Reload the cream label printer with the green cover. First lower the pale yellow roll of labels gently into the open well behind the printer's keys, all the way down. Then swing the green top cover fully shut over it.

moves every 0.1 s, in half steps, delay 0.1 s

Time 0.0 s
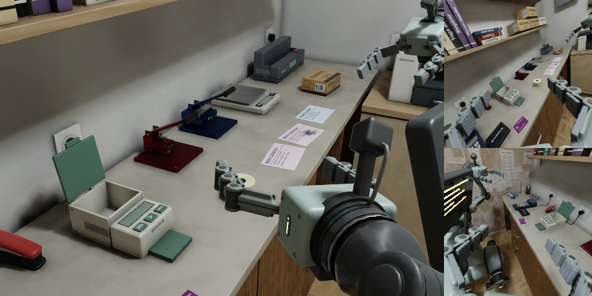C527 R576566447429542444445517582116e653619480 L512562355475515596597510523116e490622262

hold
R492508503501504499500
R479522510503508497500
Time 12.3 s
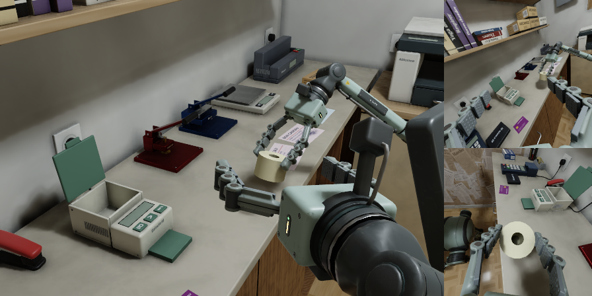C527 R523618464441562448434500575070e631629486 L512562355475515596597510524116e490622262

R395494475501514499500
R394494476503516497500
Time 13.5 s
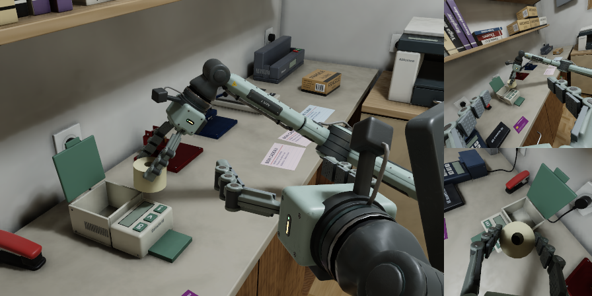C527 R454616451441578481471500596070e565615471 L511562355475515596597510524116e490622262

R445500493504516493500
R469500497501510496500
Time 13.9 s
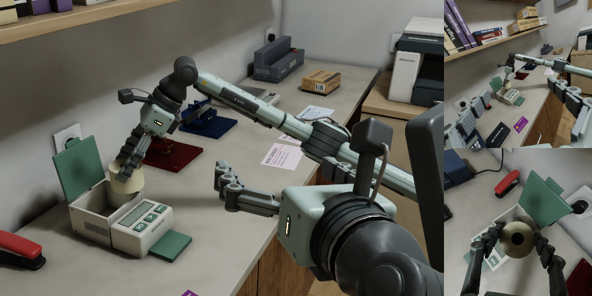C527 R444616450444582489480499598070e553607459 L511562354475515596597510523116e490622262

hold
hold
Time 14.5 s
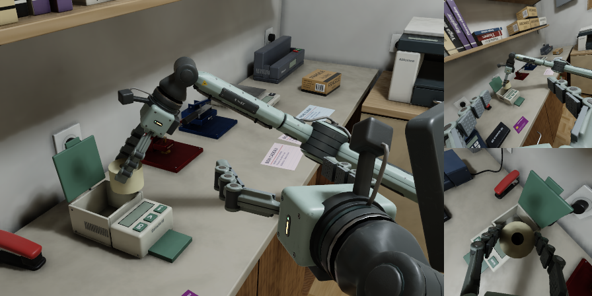C527 R444616450443582489481500598070e553607459 L511562354475515596597510523116e490622262

R446518486
R450530490500500500500
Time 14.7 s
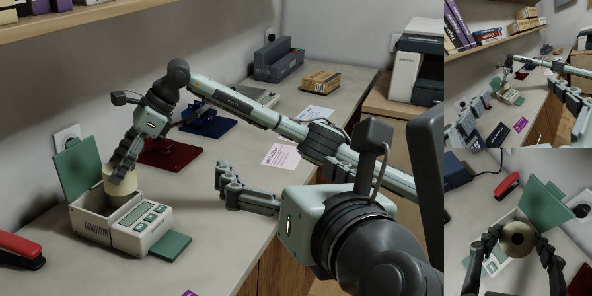C527 R439617448444582488480500598070e549606455 L511562355475515596597510523116e490622262

R469546494
R486558497
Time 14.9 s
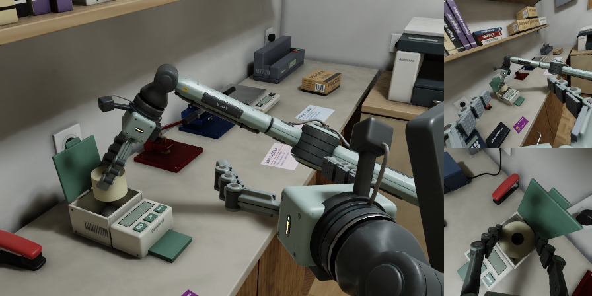C527 R434620447444582488480501598070e545605449 L512562355475515596597510523116e490622262

R496562501
R500560500
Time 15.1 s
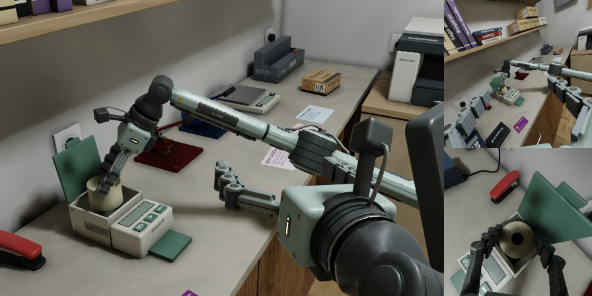C527 R432627447444582489480500598070e545609449 L512562354475515596597510523116e490622262

R500548500
R500536500
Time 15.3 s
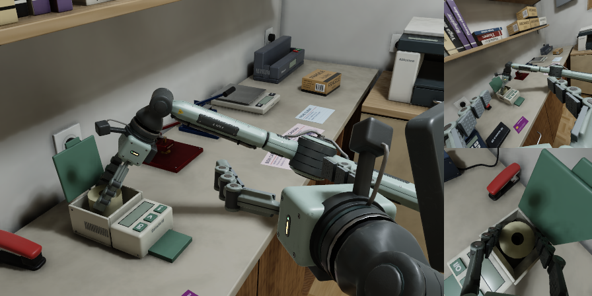C527 R432633447444582489480500598070e546613452 L511562354475515596597510523116e490622262

R501526501
R503520500
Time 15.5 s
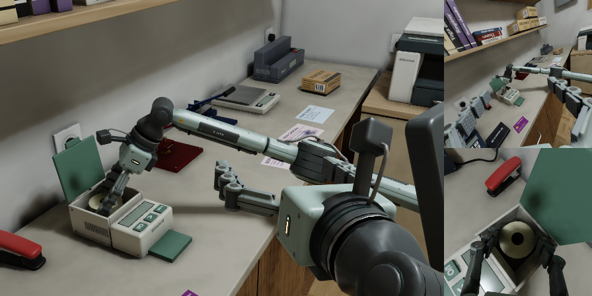C527 R432638447444582488480500598070e546616452 L511562354475515596597510523116e490622262

R503512500
R500504500
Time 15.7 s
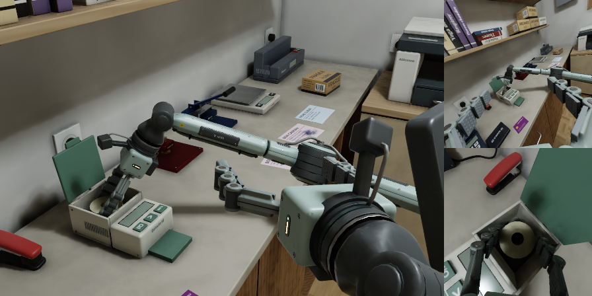C527 R432640447444582488480500598070e547617453 L511562355475515596597510523116e490622262

hold
hold
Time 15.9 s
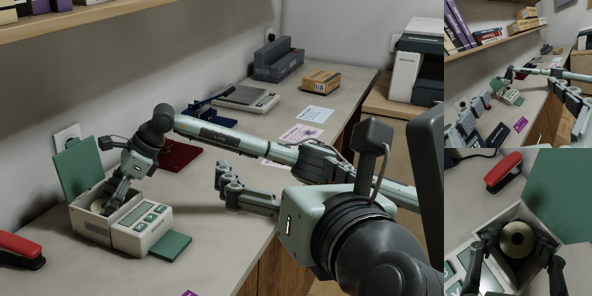C527 R432640447444582489480500598070e547617453 L512562354475515596597510523116e490622262

R500504500500500500510
R500504500500500500506
hold
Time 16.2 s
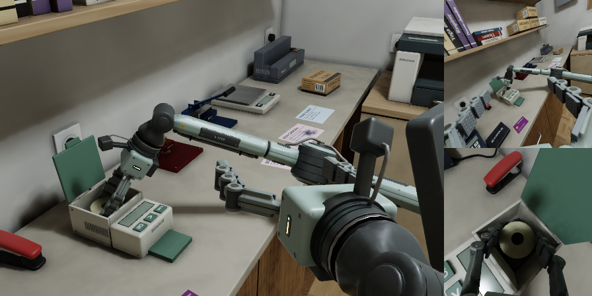C527 R432640447443582489480500598070e547617454 L512562354475515596597510523116e490622262

hold
hold
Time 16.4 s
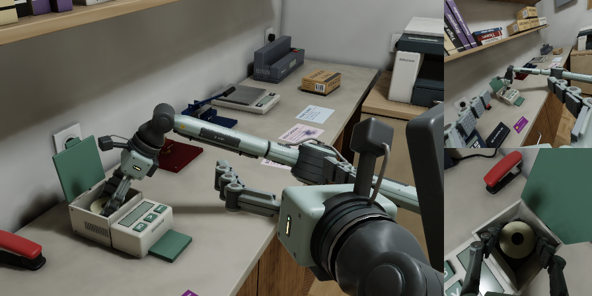C527 R432641447444582489480500598074e547618454 L512562354475515596597510523116e490622262

hold
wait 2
R499480499
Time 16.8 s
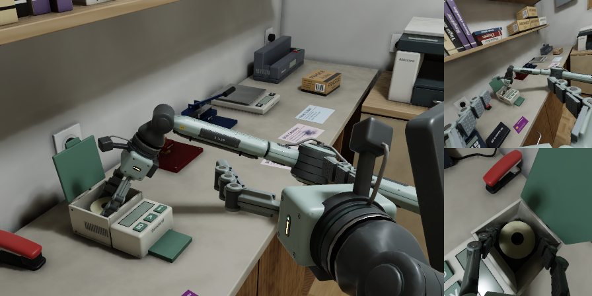C527 R432641447444582489480500598076e547618454 L512562355475515596597510523116e490622262

R500460500
R504442499
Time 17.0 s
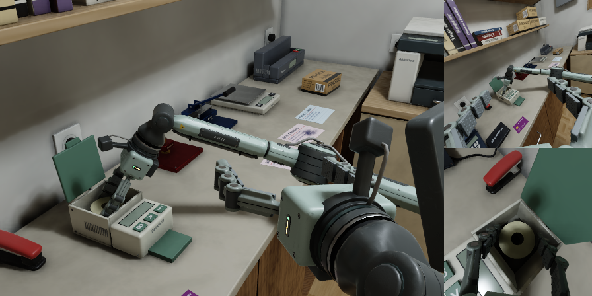C527 R432639447444582488480500598076e547617453 L511562355475515596597510523116e490622262

R506434497500504503484
R503432500500512511500
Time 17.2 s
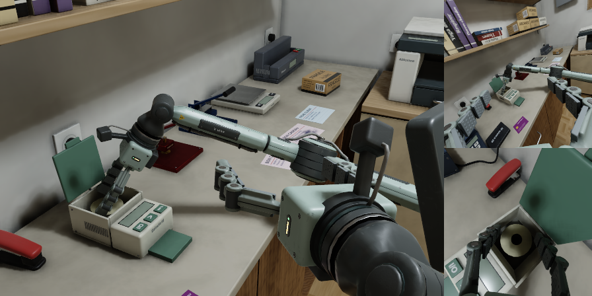C527 R432633447444582488480500598076e546613452 L512562355475515596597510523116e490622262

R497432506501520518469
R493432510501524521500
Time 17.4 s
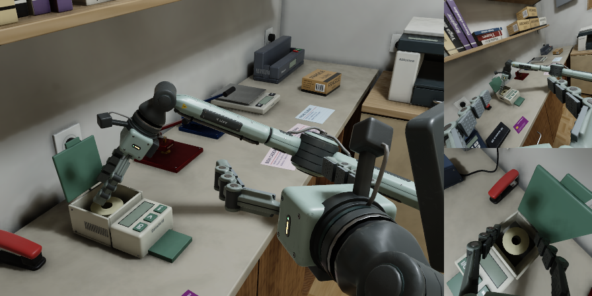C527 R433625446440580491484499599076e547610453 L512562354475515596597510523116e490622262

R492430509500524523460
R493430507500524523465
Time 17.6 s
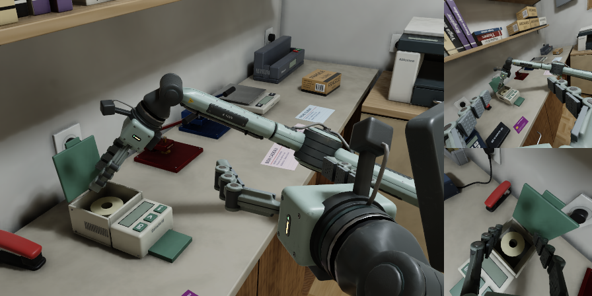C527 R432618447433574497494498600065e549609455 L512562355475515596597510523116e490622262

R492430509500526523462
R489430511500526523500
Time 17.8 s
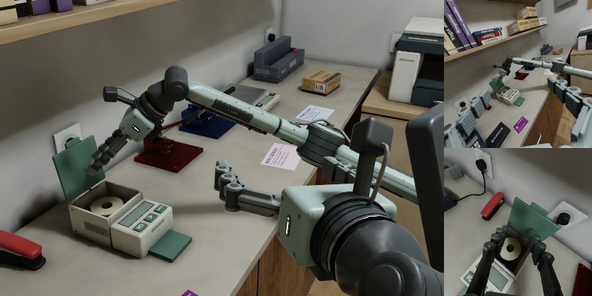C527 R431610448427569504503498600038e551607456 L512562355475515596597510523116e490622262

R480438514500524523500
R455454523501518518500
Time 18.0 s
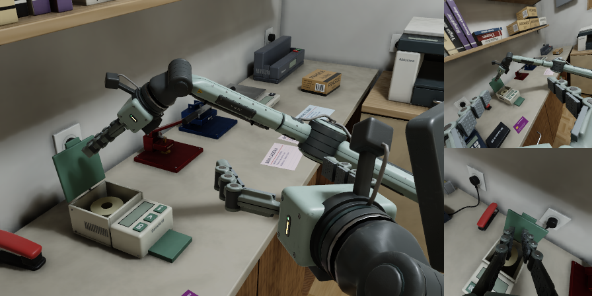C527 R430602450422562512514498599014e551604456 L512562354475515596597510523116e490622262

R434476533501512513500
R435498528501508507500
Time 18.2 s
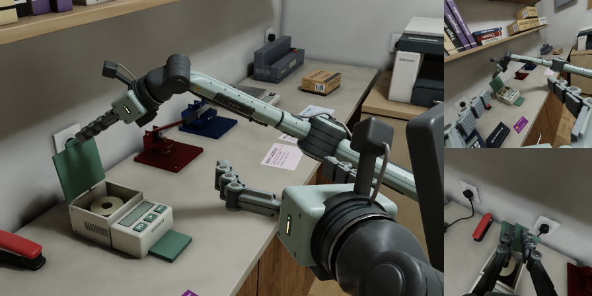C527 R425596452419556518521499598014e549602453 L512562355475515596597510523116e490622262

R448514521501504504500
R460522514500502503500
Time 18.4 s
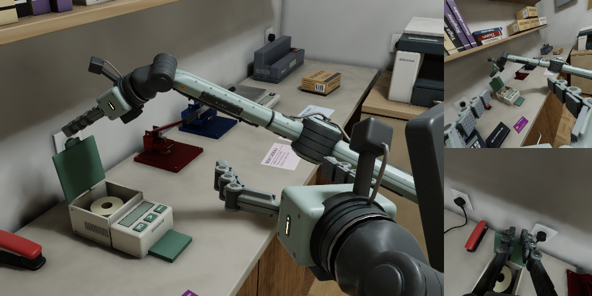C527 R418596455418554520524500597014e545600446 L511562355475515596597510523116e490622262

R470524510
R484514504
